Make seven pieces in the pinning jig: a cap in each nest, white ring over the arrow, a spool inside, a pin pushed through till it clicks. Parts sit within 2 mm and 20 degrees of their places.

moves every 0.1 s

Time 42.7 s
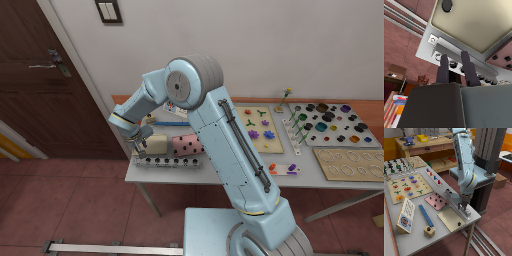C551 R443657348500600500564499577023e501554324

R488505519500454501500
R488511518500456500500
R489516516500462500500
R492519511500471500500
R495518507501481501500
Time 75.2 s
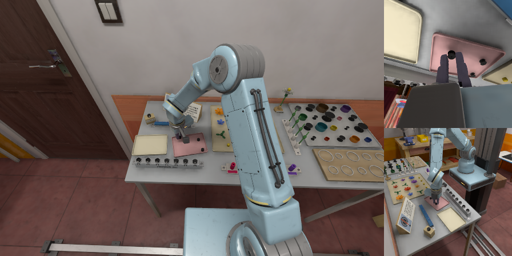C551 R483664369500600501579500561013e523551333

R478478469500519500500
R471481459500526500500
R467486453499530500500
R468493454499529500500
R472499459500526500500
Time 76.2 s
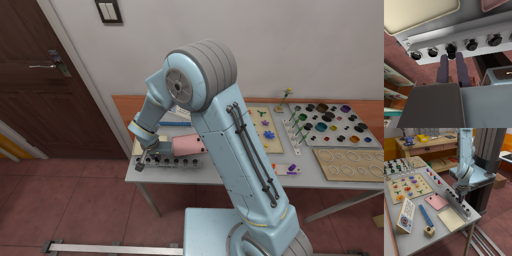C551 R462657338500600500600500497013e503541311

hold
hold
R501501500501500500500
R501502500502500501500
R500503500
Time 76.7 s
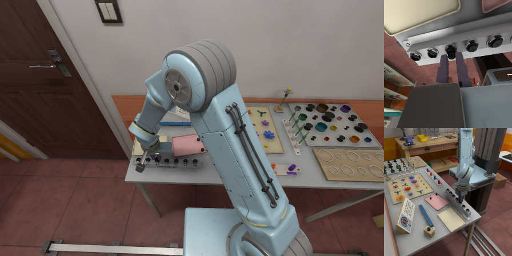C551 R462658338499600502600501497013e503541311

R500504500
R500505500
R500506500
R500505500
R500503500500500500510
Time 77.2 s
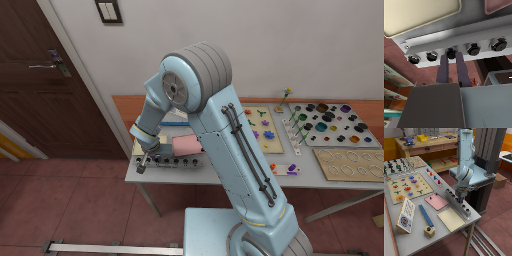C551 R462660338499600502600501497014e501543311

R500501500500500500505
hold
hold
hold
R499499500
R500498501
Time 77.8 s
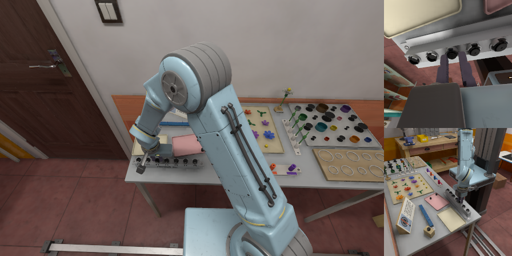C551 R461660338499600502600501497018e501543312

R503495502500502500500
R508492504500506500500
R520492508500514500500
R532493513500522500500
R545495519500530500500
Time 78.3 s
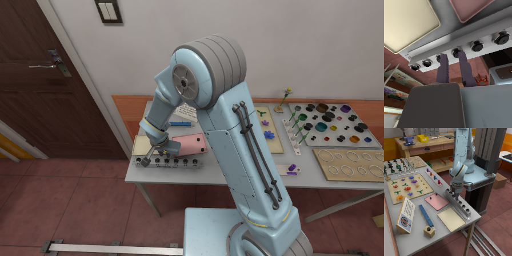C551 R472657342499600502596501472018e506539311

R555498523499537500500
R559502525499540500500e527496511
R558505524499540500500
R554510522499537500500
R548515520500533500500
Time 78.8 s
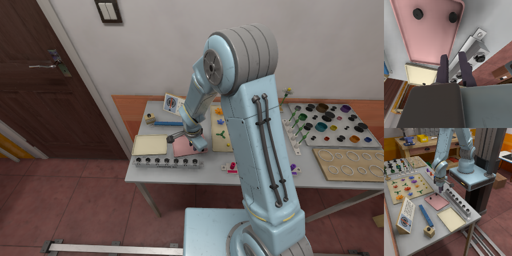C551 R503660355500600501553501415018e519538317

R536518515500525499500
R524518510500516500500
R511515505500508500500
R505511502
R500505500
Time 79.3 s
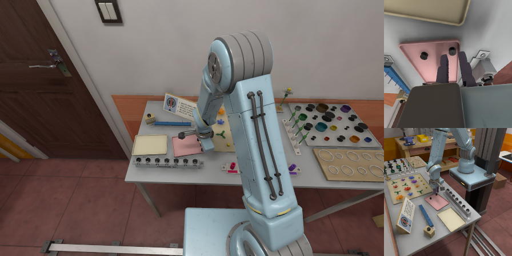C551 R512667359500600501533501406018e522543324

hold
hold
R499502500
R499504499
R500505499
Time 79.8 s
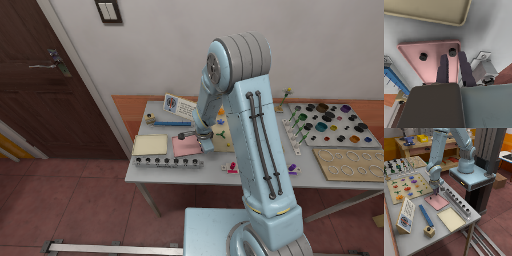C551 R512668359500600501533501406018e521544325

R500504500499500500500
R500504500
R500503500500500500494
hold
hold
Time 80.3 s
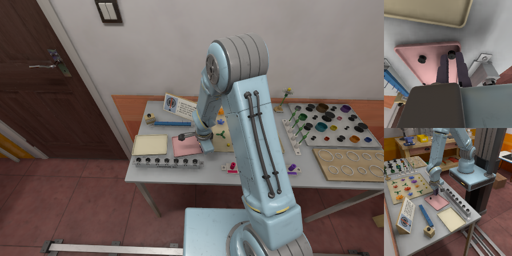C551 R512670359500600500533500406014e521545326

R500500500500500500497
R500499500
R500495500
R499490500500499500496
R493483498500496500508
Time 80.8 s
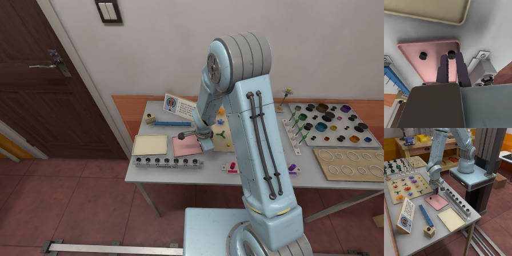C551 R511667359500600500535500406013e521543325

R485478495500492500500
R470476489500483500500
R456477485500475500500
R445484481500469500500
R438490479500464500500
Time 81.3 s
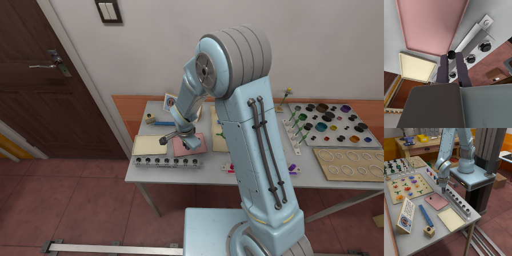C551 R493656352500600500565500424013e516537314

R435496478500462500500
R436499478500464500500
R438500479500465500500e476511498
R444500481500468500500
R458503485500476501500
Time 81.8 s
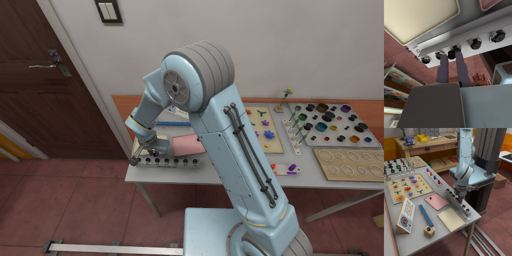C551 R457655340500600501599500486013e502542311

R471505490500484501500
R486504495500492501500
R496503499500497500500
R500502500
R500501500
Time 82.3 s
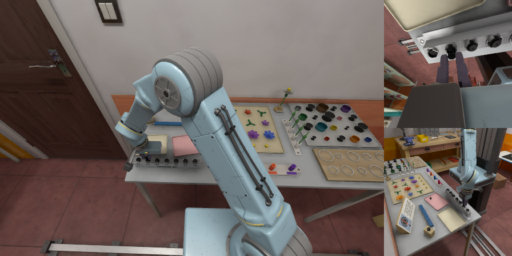C551 R452657338500600501600500497013e498545311

hold
hold
R500501500501500502500
R500502500501500504500
R500503500
R500504501500501501500
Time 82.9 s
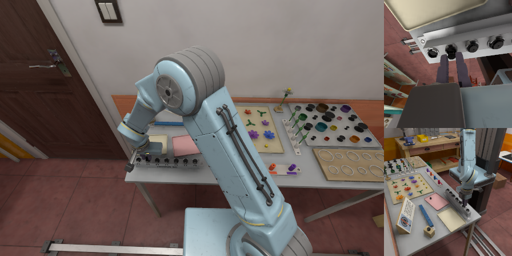C551 R452658338496600502600504497013e498544311

R500505500
R501505500
R500505500
R500505500500500500510
R500503501500500501504
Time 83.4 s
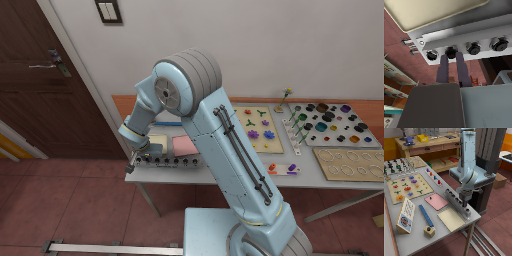C551 R451660338496600502600504497014e498545312

hold
hold
hold
hold
R500498500
R502495502500502500500
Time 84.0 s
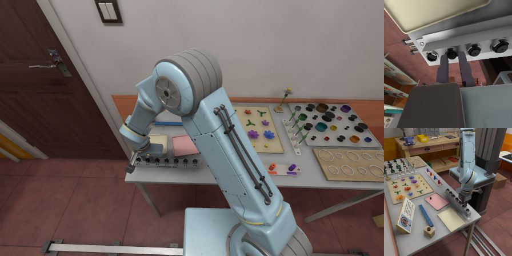C551 R452660338495600501600505497018e498545312

R506492505500506500500
R517492511500514499500
R528492518500523499500
R540495525499532500500
R549498531499539500500
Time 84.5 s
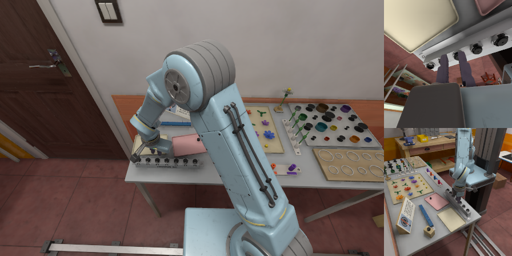C551 R463656346497600502593504464018e504542312

R554500533499543499500
R553500533499543499500
R553502533499543499500
R554506533499543499500
R550511531499540500500
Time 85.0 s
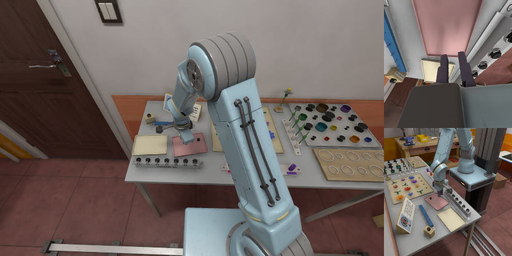C551 R492657364500600502537502407018e513541318

R543515527499535500500e514512523
R532518520499526500500
R522518513499517499500
R510514506500508499500
R503510502
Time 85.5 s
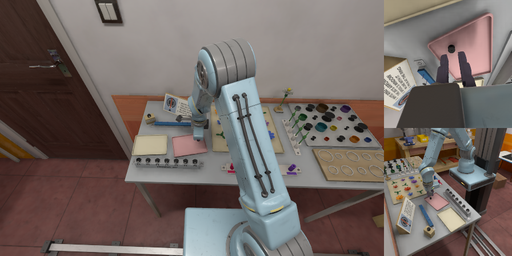C551 R508666373501600500495500400018e517548328

hold
R500502500
hold
hold
R499501500
R499503500500500501500
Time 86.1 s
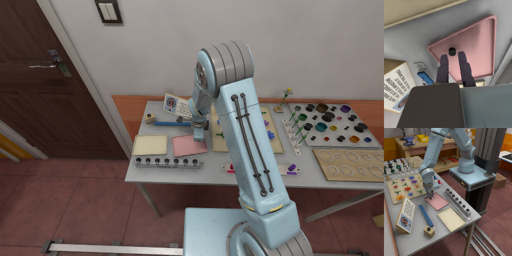C551 R508668373501600500495500400018e516549329

R499505500
R500505500
R500504500
R500503500500500500495
hold
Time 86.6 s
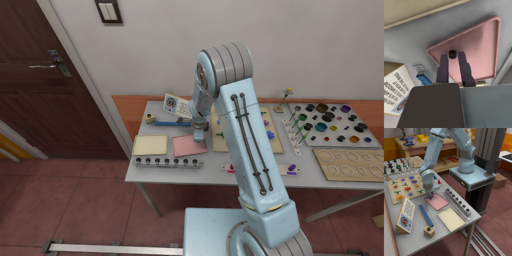C551 R508670373500600500495500400015e516551330

hold
R500500500500500500497
hold
hold
R500500500500500500496
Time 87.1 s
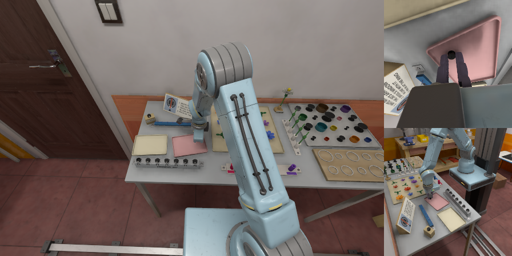C551 R508670373500600500495500400013e516551330

R500496500500500500508
R499490499500499500500
R494483497500496500500
R487478493500491500500
R475477487500483500500
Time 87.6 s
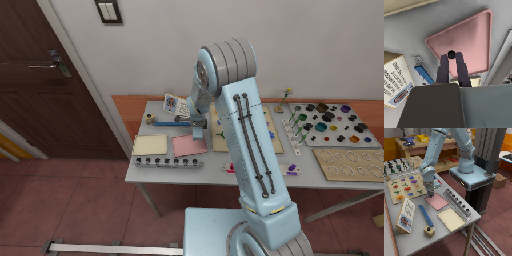C551 R505664372500600500501500400013e516546326

R462477480500474500500
R451482474500466499500
R445489471500462499500
R441495469500460500500
R440499468500459501500
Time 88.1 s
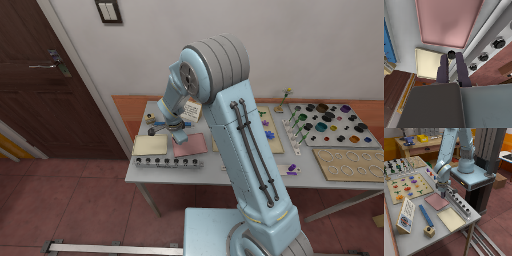C551 R479655358500600501560500420013e508541315

R440500469500459500500
R442500470500460500500
R445500471500462500500
R451501474500466500500
R462503480500474500500
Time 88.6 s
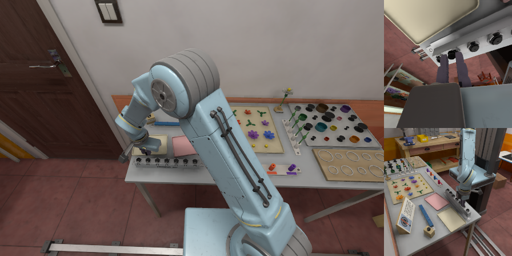C551 R448656342500600501598500481013e495546311

R476504487500484501500
R487504494500491501500
R496504498e499504504
hold
hold
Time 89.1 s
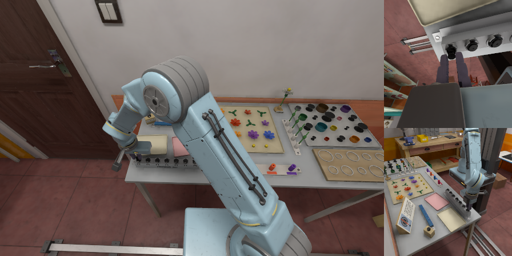C551 R442657338500600501600500497013e492549311

R500500500
hold
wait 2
R500502500501500500500
R500503500
R500504500
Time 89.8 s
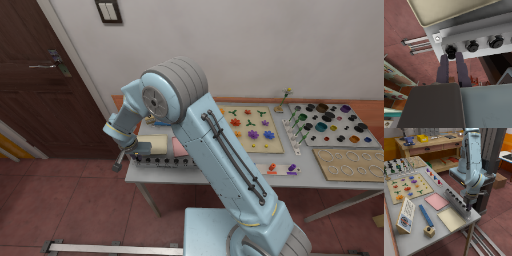C551 R442658338500600502600501497013e492549311

R500505501
R500506500
R500505500
R500503500500500500510
R500502500500500500505
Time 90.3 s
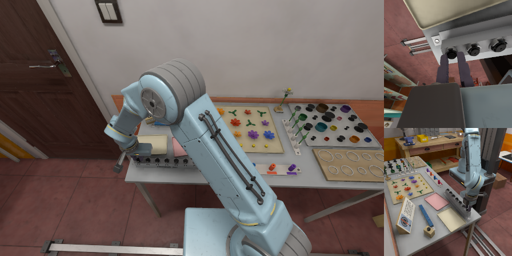C551 R442661338500600502600500497019e491550312

hold
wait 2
R499499500
R498497500
R498491500
R500486500
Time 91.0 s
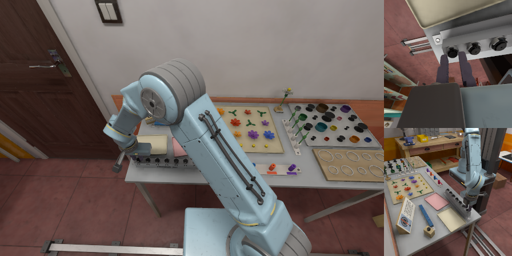C551 R441659338500600502600500497018e491550311

R500486500
R500489500
hold
R500498500
hold
hold
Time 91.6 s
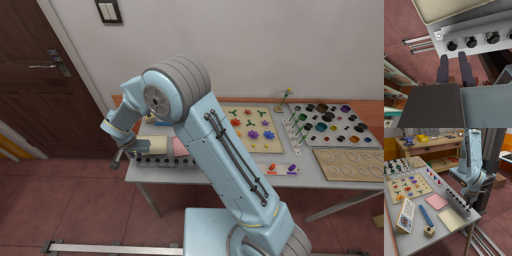C551 R441654338500600502600500497018e493547310

hold
B500492500
B499477500
B499461500
B500452500
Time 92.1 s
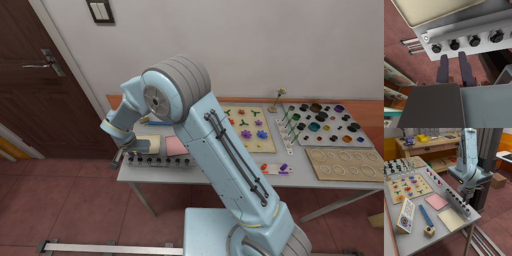C551 R441654338500600502600500497018e490547310

B500451500
B500458500
B500469500
B500486500
hold
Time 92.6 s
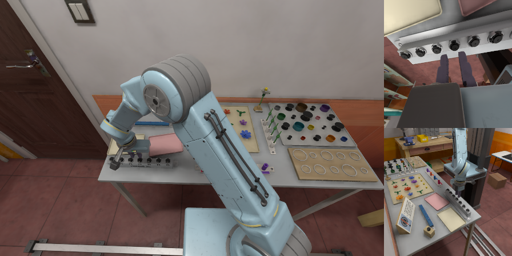C551 R441654338499600502600501497018e493547310

hold
hold
hold
hold
R503500506500495500500
R507500515501488501500
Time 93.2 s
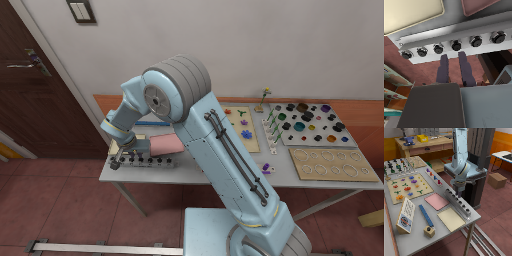C551 R441654339500600502600500500018e493547311

R514500529502478502500
R519500540503468503490
R522500548503462503500
R523500549503460503500
R523500549504460503500
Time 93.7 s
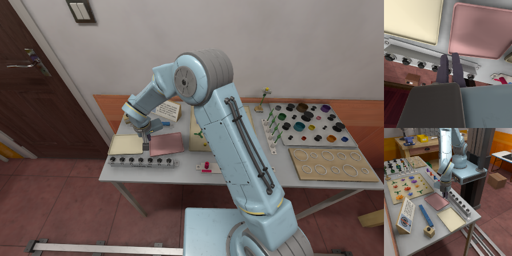C551 R451654360493600504583503556007e507551325

R524501549504461503500
R522502547503462503500e539521534
R522505547503462503500e541529536
R522509546503463504500e541536536
R518513538503469503500e530533527
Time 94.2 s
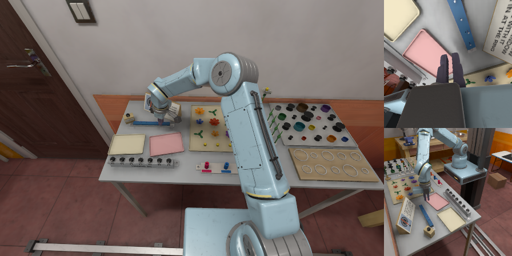C551 R463657386485599502525502597007e528564344

R514515528503477502500
R506514514502487501500
R503511506
hold
R500502500500500500500
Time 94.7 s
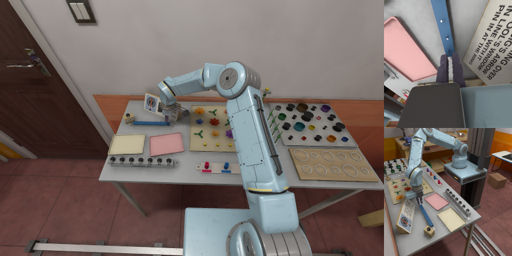C551 R468663395483599501503499600007e532573350

hold
hold
R499501499
R499503500
R500506500
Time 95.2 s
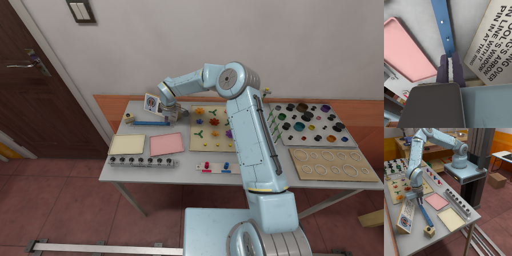C551 R467663394483599501503499600007e532573350

R500506500
R500504500
R500503501500500500492
hold
hold
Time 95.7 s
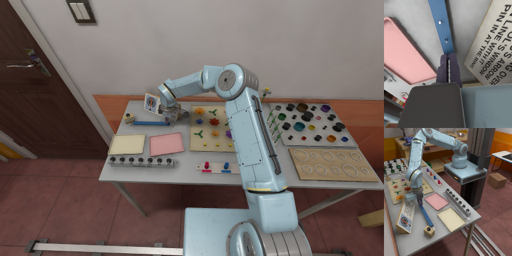C551 R467666395483599501503500600002e531575350

hold
hold
hold
R499499500
R499495500
R500489500
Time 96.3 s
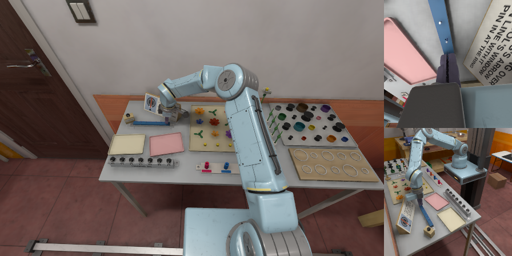C551 R467665395483599501503500600002e531575350

R500482499501499500500
R501477496502498498500
R502475488506494493500
R503475478511488488500
R503480464517482481500
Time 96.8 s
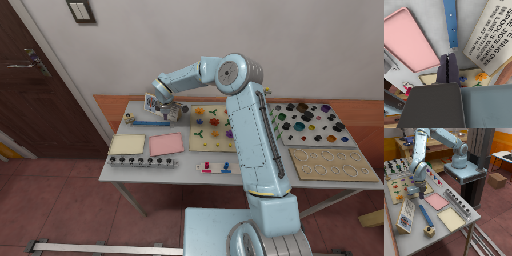C551 R468654391489599507496493600002e529562343

R505486456523477476500e462453453
R505491452525475474500e456461449
R507497454524476474500e455473451
R506500454523476474500
R506500454523476474500
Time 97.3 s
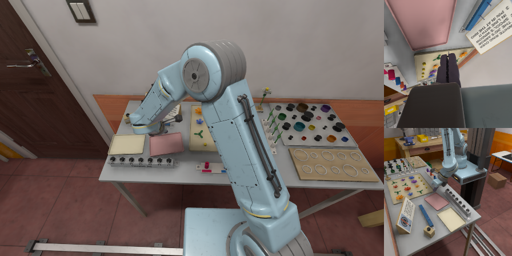C551 R471649368519585549447467578002e507544317

R506500454524476474500
R505500454524476474500
R505501454524476475500
R505504455523476475500
R505507457522477476500
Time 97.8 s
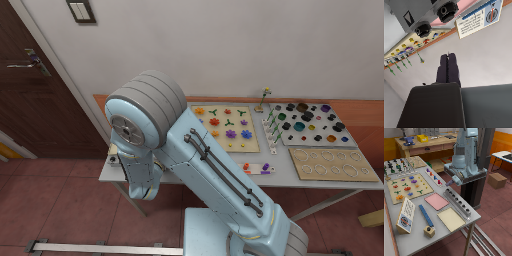C551 R474649340517540590405481526002e480549294

R504511465519482481500
R503514475514488486500
R502514486508493492500
R500510495503497497500
R500506500
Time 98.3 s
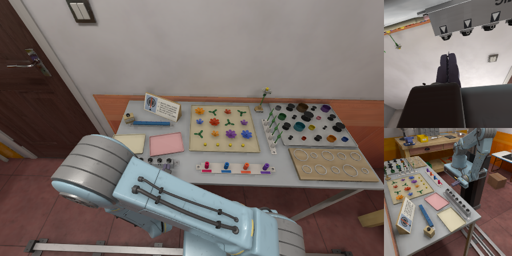C551 R475655329503517599400499503002e461566280

R500502500
hold
hold
R500503501499501500500
R500507501499502500500
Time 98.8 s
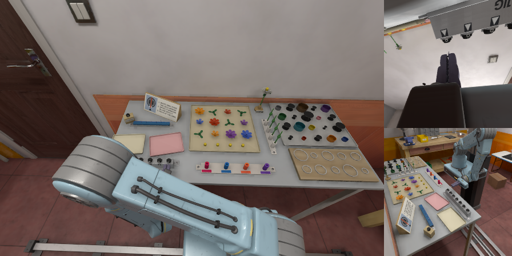C551 R475657329504518598400499504002e461567280

R500510501500502500500
R500510502500502500500
R500509502
R500507501500501500500
R500504501
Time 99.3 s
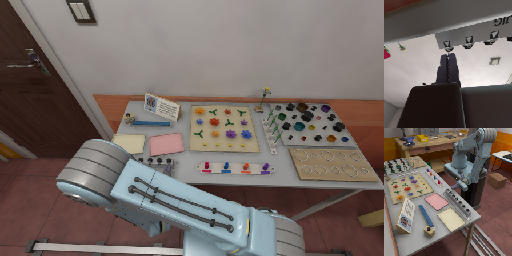C551 R475661330506518598400499507002e459572282

R500502502
R500500503e502500506
R500500503
R501500504
R500500503
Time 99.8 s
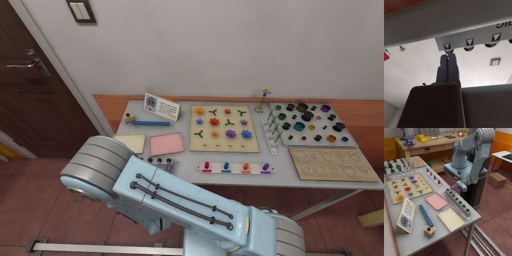C551 R475661331507518598400499507002e459572284

hold
hold
hold
R500500502
R501500504
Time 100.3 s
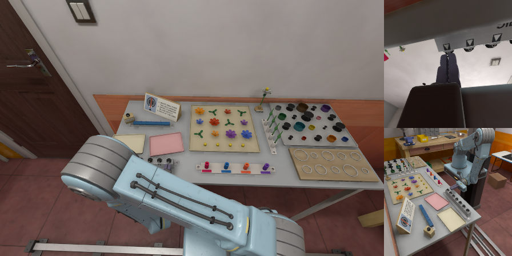C551 R475661332507518598400499507002e459572284

R501500505
R500500505
R500500504
R501500503500500500510
R501500502500500500503
